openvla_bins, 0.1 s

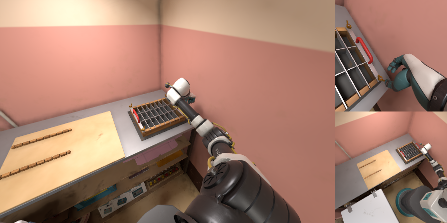R 121 -39 815, 2 78 63, 54 -54 64, 28, tips 15 25 124, 24 68 125, 6 68 125, -10 40 65, -21 39 60. Base. Head -45 38. Camera 630, 2 -77 -64

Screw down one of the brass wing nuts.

128 128 128 128 128 128 74 128 128 128 128 128 128 128 128 128 128 128 128 128 128 128 128 128 128 128 128
